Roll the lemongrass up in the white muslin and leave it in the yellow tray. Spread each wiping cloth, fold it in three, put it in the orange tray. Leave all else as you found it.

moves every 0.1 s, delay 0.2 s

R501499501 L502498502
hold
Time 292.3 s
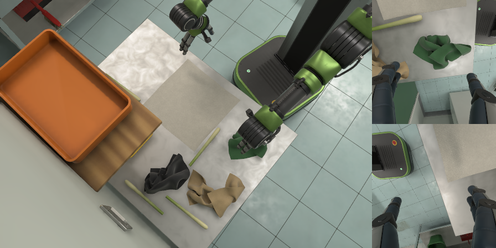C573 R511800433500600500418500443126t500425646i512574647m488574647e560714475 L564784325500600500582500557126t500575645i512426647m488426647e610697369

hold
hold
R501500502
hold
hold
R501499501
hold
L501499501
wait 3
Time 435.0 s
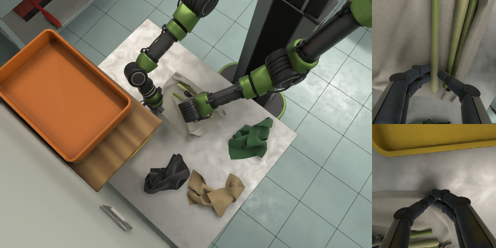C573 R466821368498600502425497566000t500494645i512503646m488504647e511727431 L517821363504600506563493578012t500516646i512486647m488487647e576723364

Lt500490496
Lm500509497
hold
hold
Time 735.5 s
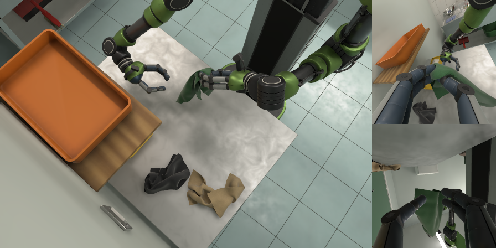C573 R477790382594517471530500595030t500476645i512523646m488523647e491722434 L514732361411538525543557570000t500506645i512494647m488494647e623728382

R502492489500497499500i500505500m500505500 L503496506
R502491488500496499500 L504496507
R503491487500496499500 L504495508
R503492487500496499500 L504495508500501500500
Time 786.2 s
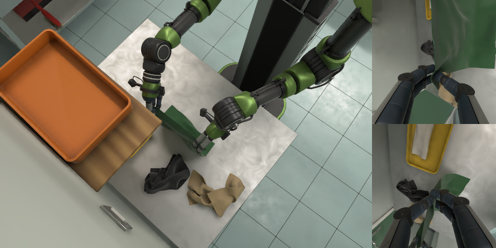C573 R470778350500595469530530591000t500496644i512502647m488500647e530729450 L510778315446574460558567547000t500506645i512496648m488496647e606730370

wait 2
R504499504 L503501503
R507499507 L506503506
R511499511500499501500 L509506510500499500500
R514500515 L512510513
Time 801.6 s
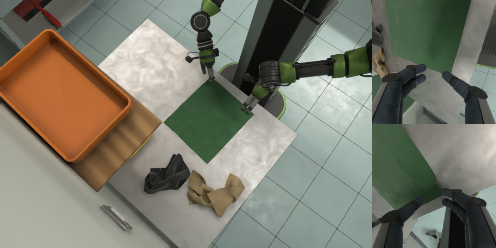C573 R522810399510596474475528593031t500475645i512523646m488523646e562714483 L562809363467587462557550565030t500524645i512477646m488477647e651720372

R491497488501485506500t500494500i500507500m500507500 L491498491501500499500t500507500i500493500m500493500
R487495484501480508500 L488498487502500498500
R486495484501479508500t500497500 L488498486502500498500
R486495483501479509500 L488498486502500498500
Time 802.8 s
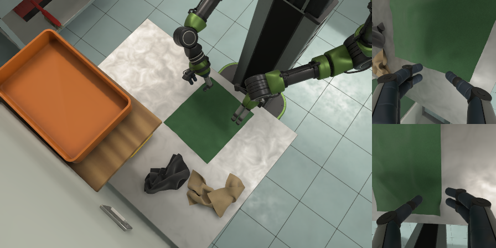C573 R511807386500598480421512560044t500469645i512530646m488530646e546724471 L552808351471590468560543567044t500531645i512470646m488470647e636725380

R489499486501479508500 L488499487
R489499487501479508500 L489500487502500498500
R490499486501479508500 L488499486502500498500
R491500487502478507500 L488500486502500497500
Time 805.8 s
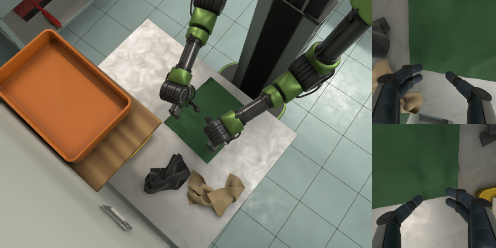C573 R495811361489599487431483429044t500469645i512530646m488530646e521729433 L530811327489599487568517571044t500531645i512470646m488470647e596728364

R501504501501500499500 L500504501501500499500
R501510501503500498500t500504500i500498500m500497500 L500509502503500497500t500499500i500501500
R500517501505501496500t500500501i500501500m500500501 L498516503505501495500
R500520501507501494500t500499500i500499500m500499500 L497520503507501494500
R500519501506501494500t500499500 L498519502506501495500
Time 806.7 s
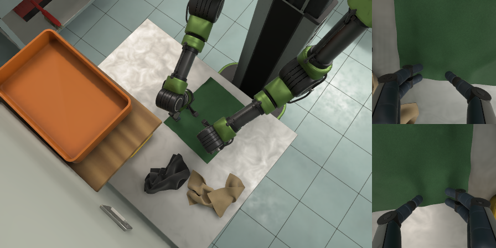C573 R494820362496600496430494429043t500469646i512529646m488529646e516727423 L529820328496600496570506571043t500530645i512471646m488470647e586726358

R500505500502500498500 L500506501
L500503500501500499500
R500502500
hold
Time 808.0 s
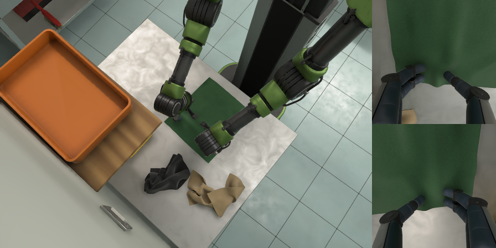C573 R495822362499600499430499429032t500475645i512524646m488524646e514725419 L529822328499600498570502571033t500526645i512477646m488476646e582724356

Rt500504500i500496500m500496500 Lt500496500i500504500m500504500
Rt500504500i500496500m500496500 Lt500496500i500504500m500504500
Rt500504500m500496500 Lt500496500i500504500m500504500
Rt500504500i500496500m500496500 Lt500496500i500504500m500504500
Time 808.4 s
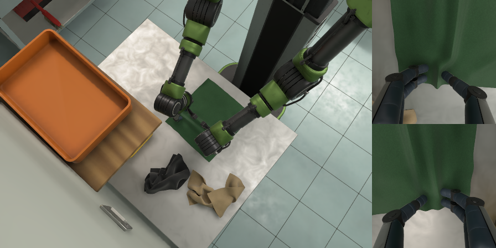C573 R495822362499600499430498429023t500479645i512520646m488520646e514725419 L529822328499600498570502571023t500522645i512482646m488481646e582724356

Rt500504500m500496500 Lt500496500i500504500m500504500
Rt500504501i500496501m500496501 Lt500496500i500504500m500504500
Rt500504501i500497501m500496501 Lt500496501i500504501m500504501
Rt500504500i500496500m500496500 Lt500496501i500504501m500504501
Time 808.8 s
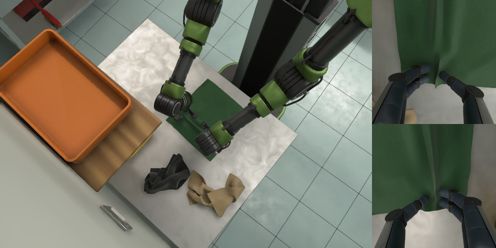C573 R495822362499600499430498429015t500484645i512516646m488515646e514725419 L529822328499600498570502571014t500518645i512487646m488486646e582724356

Rt500505500i500495500m500495500 Lt500496500i500505500m500504500
Rt500505500i500495500m500495500 Lt500495500i500506500m500505500
Ri500495500m500495500 Lt500495500i500506500m500505500
Rt500505500i500494500m500495500 L501501501t500495500i500505500m500505500
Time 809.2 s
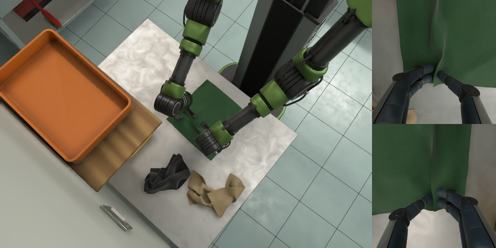C573 R495822362499600499430498429005t500489645i512512647m488510647e514725419 L529822328499600498570502571005t500513646i512492647m488490647e582724356

Rt500500499i500494500m500494500 Lt500494499i500506499m500506499
Rt500500499i500493499m500498499 Lt500498499i500506499m500507499
Rt500500499i500492499 Lm500505499
R501502502t500507498i500495498m500494498 Lt500489495i500508496m500508496
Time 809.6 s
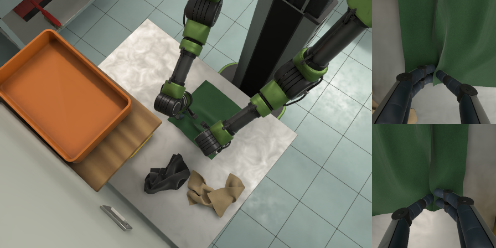C573 R495822362499600498430498429002t500489646i512508648m488508648e514725419 L529822328499600498570502571001t500512646i512495648m488493648e582724356

Rt500516493i500489494m500487495 Lt500479489i500514492m500514492
Rt500524487i500483490m500480491 Lt500472485i500519489m500519489
Rt500525486i500481489m500479489
hold
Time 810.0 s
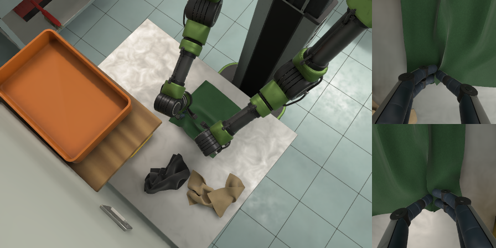C573 R495822361499600498430498429000t500490645i512504647m488507647e515725419 L529822328499600498570502571000t500510645i512498646m488496646e582724356

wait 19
R501501503500500501500 L501499501
R501499503 L501498501499500501500
R502497503499500501500 L502495502t500475486
R503494503499500502500 L502493503499500502500
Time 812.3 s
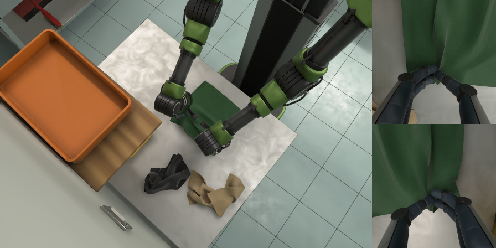C573 R495822361498600498430497429000t500492644i512504646m488506647e515726420 L529822328498600498570502571000t500509645i512497646m488496646e583724356

R504492504498500502500 L503491504498500502500
R504490504498500502500 L503490504497500502500
R505488505497500503500 L505488505497500503500
R506488506497500503500 L506488506497500503500
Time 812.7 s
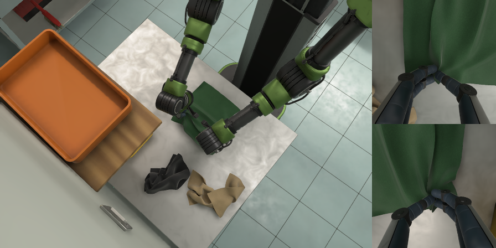C573 R495820362497600496430495429000t500493643i512504646m488506646e517727424 L530820328496600497570505571000t500509645i512497646m488496646e587726359

R505490506497500503500 L506490506
R504492505 L504492505498500502500
hold
L502498501
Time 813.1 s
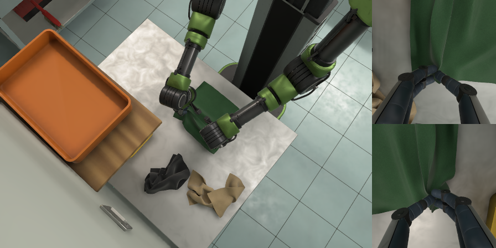C573 R497816364493600493430490429000t500493643i512504646m488506646e520728430 L531816330493600494570509571000t500509645i512497646m488496646e593728362

hold
hold
hold
hold
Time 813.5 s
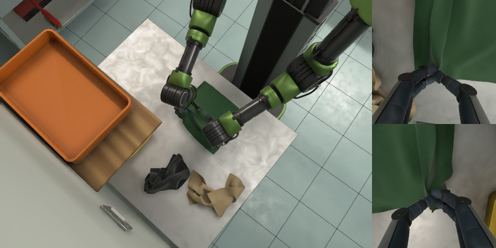C573 R497816364493599493430490429000t500493643i512504646m488506646e520728431 L532816330493599493570510571000t500509645i512497646m488496646e593728363

R503497503499500501500 L503497503499500500500
R505494506 L505494505499500501500
R508490509498500502500 L508490508498500502500
R510487511497500503500 L510486510497500503500
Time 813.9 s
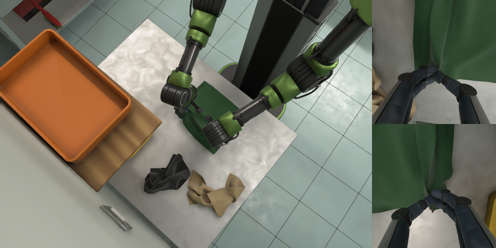C573 R498815364493599492430489429000t500493643i512504646m488506646e521729432 L532815331493599492570511571000t500509645i512497646m488496646e595728364

R511485512497500503500 L512485512497500503500
R511484512497500503500 L512484512497500503500
R511484512497500503500 L511484512497500503500
R511484512497500503500 L511484511497500503500
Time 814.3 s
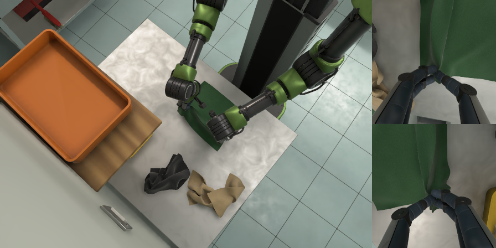C573 R501811368490599489430485430000t500493643i512504646m488506646e524730440 L535811334489599489569515570000t500509645i512497646m488496646e603729369

R511484512497500503500 L511484511497500503500
R511484511497500503500 L511485511497500502500
R509487509 L509487509498500502500
R507491507 L507490507
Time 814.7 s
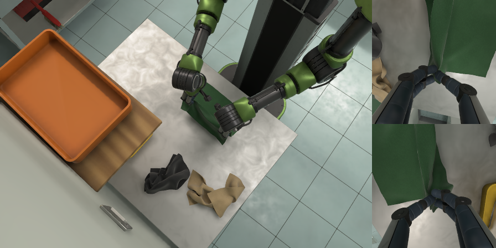C573 R504805371486598486431480430000t500493643i512504646m488506646e527730448 L539805338486598486569520570000t500509645i512497646m488496646e611730373

R503495504499500501500 L504494504499500501500
hold
hold
R501499501
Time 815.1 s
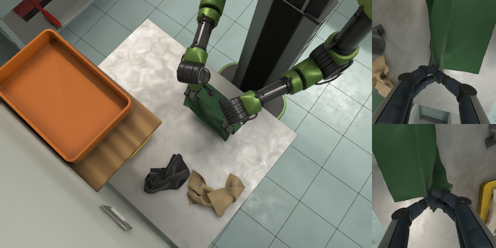C573 R506802373484597484431478431000t500493643i512504646m488506646e528729451 L541802340484598484568522569000t500509645i512497646m488496646e614730374

hold
hold
hold
hold
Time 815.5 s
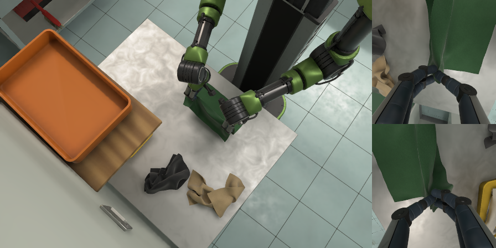C573 R507802373484597484431477431000t500493643i512504646m488506646e528729452 L541802340484597484568522569000t500509645i512497646m488496646e614730374

R502503503498500502500 L503503503498500502500
R505506506495500504500 L506506506495500504500
R509509510492500508500 L510509510492500508500
R513512513490500510500 L512511513490500510500
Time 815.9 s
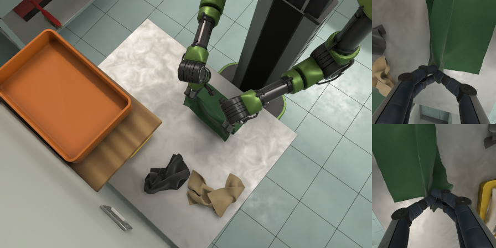C573 R507803374482597482432475431000t500493643i512504646m488506646e529729454 L541803340483597482568525569000t500509645i512497646m488496646e616729375

R514514515489500511500 L515514514489500511500
R515516516489500510500 L515516515489500511500
R514516515489500510500 L515517515489500510500
R514516515489500509500 L514516515490500510500
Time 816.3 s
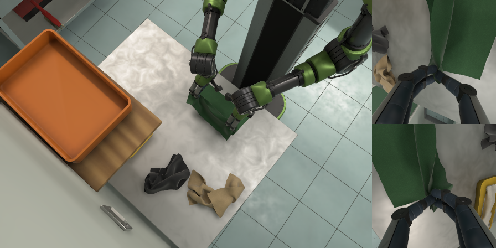C573 R511808378471591471436459435000t500493643i512504646m488506646e529727465 L546808344471591471564541565000t500509645i512497646m488496646e628727379

R513515515491499508500 L514515514491501509500
R513515514492499507500 L514514513493501508500
R513514514493500506500 L514513513494500507500
R513513514494500506500 L513513513494500506500
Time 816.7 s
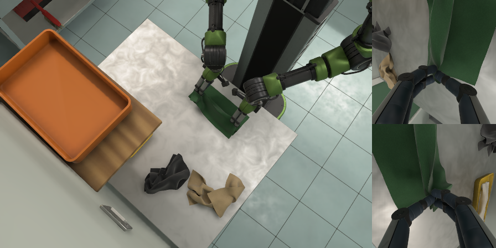C573 R516813383461584461441445441000t500493643i512504646m488506646e526725474 L550813349462584461559555559000t500509645i512497646m488496646e639725379

R512511513494500505500 L513512513494500505500
R511510512495500505500 L511510512495500505500
R510508511496500504500 L510508510496500505500
R508506509496500503500 L509506508497500504500
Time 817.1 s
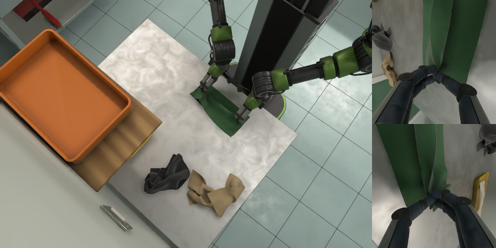C573 R520817387456578456445437445000t500493643i512504646m488505646e520724477 L554817353457578455555562555000t500509645i512497646m488496646e645723375

R507505507 L508505507498501503500
R505504506498499501500 L505503505498501502500
hold
hold
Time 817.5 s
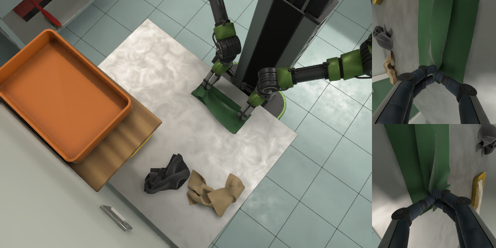C573 R522819389454575453447434447000t500493643i512504646m488505646e515723478 L557819356453575453553566553000t500509645i512497646m488496646e648721372

L501500501
hold
hold
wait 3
R500499501t500519489i500484491m500483490 L501499501t500477487i500517490m500516491
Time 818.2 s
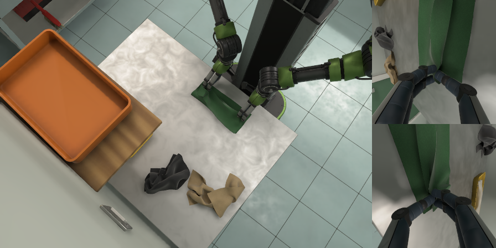C573 R523819390454575452447433447000t500493643i512504646m488505646e515723478 L557819356453574453553567553000t500509645i512497646m488496646e648721371

R501498501t500507495i500496496m500494495 L501498501t500489493i500505495m500505496
R501497502t500491501i500511500m500510500 L501498501t500506499i500488499m500489500
R502497502t500483502i500514500m500517500 L501498501t500515501i500481501m500482501
Rt500481503i500519501m500518501 L502498502t500517502i500480502m500480502
R502498501t500489502i500513502m500511501 L502497502t500511501i500487501m500488501
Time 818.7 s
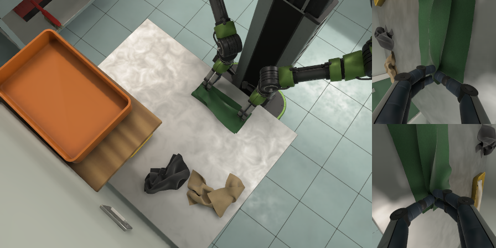C573 R523818390454575452447433447009t500486644i512511645m488513646e514723479 L557818356453574453553567553008t500514644i512489645m488488645e648721371

R502497501i500507501 L502497502i500495500
R502497502 L501497502
R502497502 L501497502
Rm500499500 L501497502
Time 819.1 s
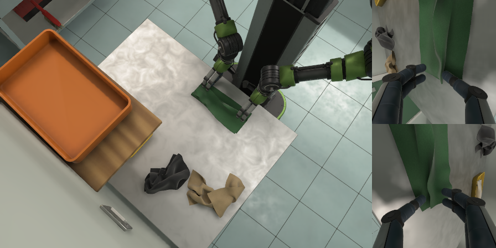C573 R524817391454575452447433447031t500475646i512523647m488523647e514723479 L558817357453574453553567553031t500524645i512477647m488477646e649721370

R501497501 Lm500501500
R502497502 L502498502
R505497505 L504497504
R507497508500501500500 L507496507500499500500
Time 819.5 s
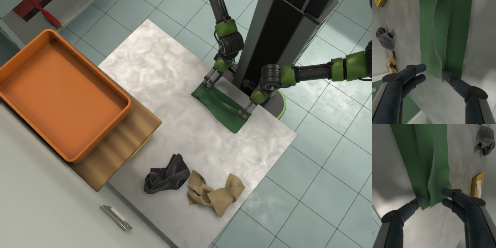C573 R524816391454575452447433447031t500475646i512523647m488523647e513722479 L558817357453574453553567553031t500525645i512477647m488477646e650720369

R506494508500502498500 L507494507502498499500
R505491506501504495500 L506491506505496499500
R502487503501506490500 L504487503508492498500
R499484502501509487500 L502483500511490497500
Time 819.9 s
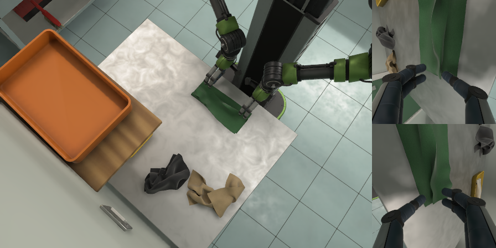C573 R526815394454576453445435448031t500475646i512523647m488523647e510721480 L561815360455576453552565555030t500525645i512477647m488477646e652719367

R497480501501510485500 L501480498512488497500
R496479500501510486500 L500479497511489497500
R497485500500506490500 L500485498508493498500
R499493500500503495500
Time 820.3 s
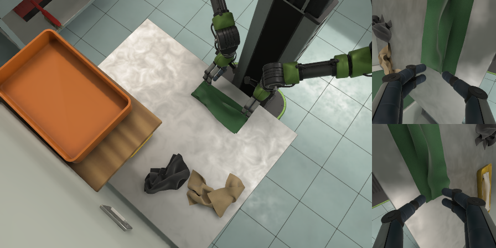C573 R526809394463583459430446454031t500475646i512523647m488523647e517720487 L561809359463583458546555570030t500525645i512477647m488477646e653719375

R500498500 L500498499
hold
hold
hold
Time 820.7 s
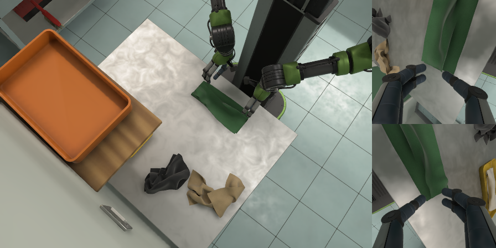C573 R525807394465585460426449456031t500475646i512523647m488523647e520719488 L561807359465585461545552573030t500525645i512477647m488477646e653719377

hold
R499500498500506497500t500497500i500504500m500504500 L498500499503493500500t500505500i500495500m500495500
R498500496500513494500t500494500i500506500m500506500 L496500499505487500500m500494500
R497500495501518492500i500505500m500506500 L494500498507482501500i500495500
R497500494501519492500 L494500498508481501500m500497500
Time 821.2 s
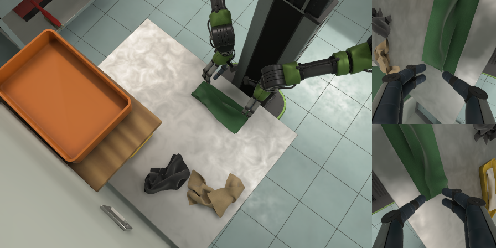C573 R525807394465585461424450459034t500474646i512525647m488524647e521719488 L561807359466586461542551575035t500527645i512474647m488475646e652719378

R497500494501519492500 L494500497509481501500i500499500
R497500494500519492500 L494500498509481501500
R497499495500518491500 L494500498509481501500
R497499495500518491500 L494500498509481501500
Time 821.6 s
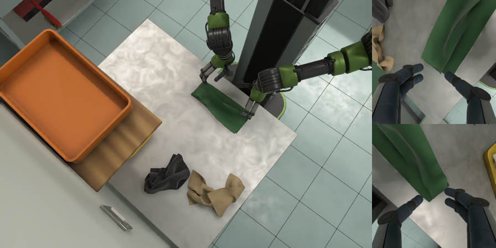C573 R524807392466589470412459477042t500470646i512529647m488529647e525721485 L559807358474589462523543587041t500529645i512471647m488471647e648721381

R497500495501519491500 L495500498509481501500
R497500495501519492500 L495500498508481501500
R496500495500519492500 L494499497508481501500
R496500494500519492500 L494499497508481501500
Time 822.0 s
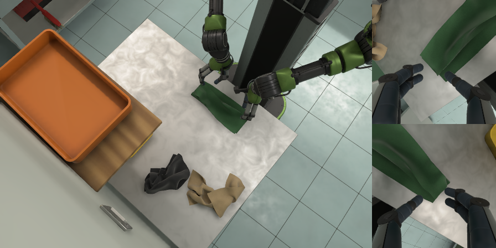C573 R523807390470593478405469498043t500469646i512529647m488529647e529722483 L558807358482593467501533594041t500529645i512471647m488471647e645722384

R496500494500519491500 L494500497509481501500
R497500494500518491500 L495500498509481501500
R497500495500518492500 L494500498509481501500
R497500495501519492500 L494500498508481501500
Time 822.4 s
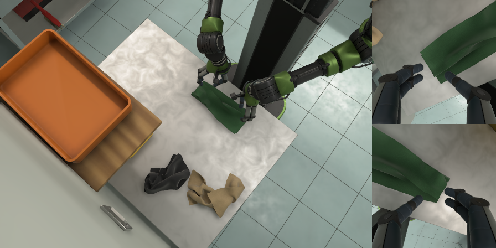C573 R522807389475596484404478520043t500469646i512529647m488529647e533722481 L556807357488596473479524595041t500529645i512471647m488471647e642723386

R497499495501519492500 L494500497508481501500
R496499495501519491500 L495500497508481501500
R496500495500519491500 L495500497509481501500
R496500495500519492500 L495500498509481501500
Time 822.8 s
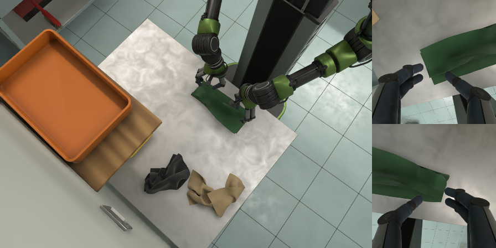C573 R521807387482598490410488541043t500469646i512529647m488529647e535723479 L554807356492598481457514589041t500529645i512471647m488471647e639724387

R497500495500518492500 L495500498508481501500
R497500495500518492500 L495500498508482501500
R497500496500515493500 L496500498507485500500
R498500497500511495500 L497499498505489500500
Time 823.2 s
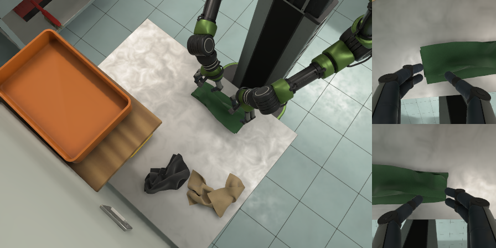C573 R520807385490599493420496560043t500469646i512529647m488529647e537724477 L552807355495599490438505578041t500529645i512471647m488471647e637724388

hold
hold
R500500501500501500500
hold
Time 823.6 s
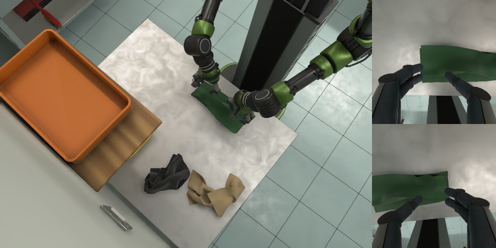C573 R519807384496600494428501570043t500469646i512529647m488529647e538724476 L551807355496600495429500570041t500529645i512471647m488471647e635724388

hold
hold
R502499499t500503499i500498499m500498499 L503499497t500496500i500505500m500505500
R505498498500499500500t500507498i500495499m500495499 L506498492499500501500
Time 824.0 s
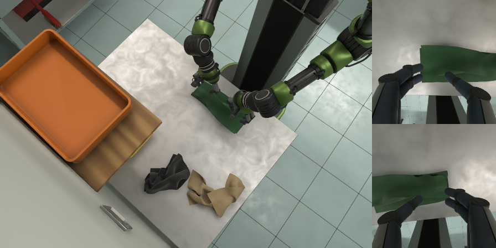C573 R519807384495600494429501570043t500469646i512529647m488529647e538724476 L551807355496600495429500570041t500529645i512471647m488471647e636724388

R508498497t500503499i500499500m500499500 L509496486498501502500t500496500i500505500m500505500
R511499496500499500500t500499501 L511494482498502502500
R512499495500499500500 L512492479498502501500t500491498i500508498m500507498
R514499494 L512492478497503501500t500498500i500503500m500502500
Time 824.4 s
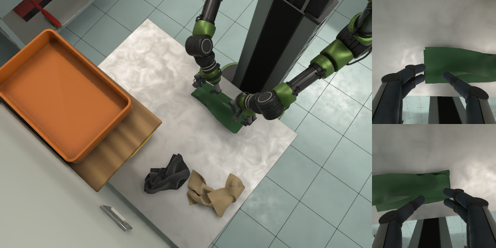C573 R522807383495600494428500569037t500473645i512527646m488527646e536724476 L553806351494600493429500571032t500525645i512476647m488476646e635724392

R518500492500499500500 L511492477497503501500t500493498i500506498m500506498
R523500490501499499500 L510492476497503502500t500503501i500497501m500497501
R528501488501498499500 L509492476497502502500
R531501486 L508492476497502502500
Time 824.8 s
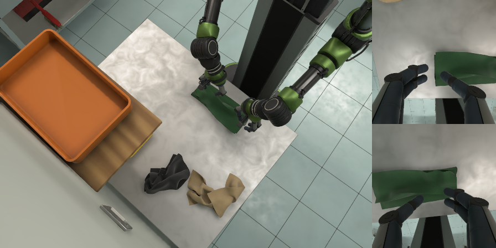C573 R527807381495600495427500569039t500471646i512527646m488527646e532724476 L557803343491599491432501573021t500520644i512481645m488481645e631724395

R532501485501499499500 L507492476497502501500t500502501
R533501485501499499500 L507492475497503501500
R533502485501499499500 L506492475497503501500
R532502484 L505491475497503502500
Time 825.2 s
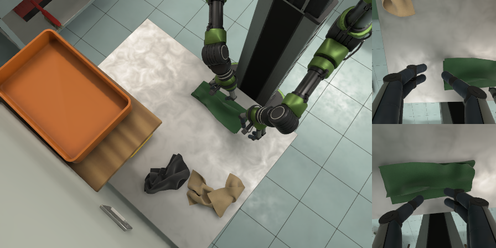C573 R538807376496600497426500567039t500471646i512527646m488527646e526726472 L559800334489599488434502575029t500524645i512478647m488477646e626725396

R531503485501498498500 L504491475496502502500
R529504485 L502491475496502502500
R527507486502498499500 L501492475496502502500
R524509487 L500492475497503502500
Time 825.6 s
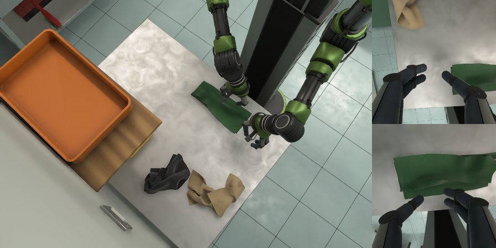C573 R549809370497600497425500566039t500471646i512527646m488527646e523728464 L561797325486598484436503577029t500524646i512478647m488477646e622726394

R522512488502499499500 L499492475497503502500
R519514490502499499500 L498492476497503502500
R515513492502499499500 L498493481497502501500
R511510494 L498495486
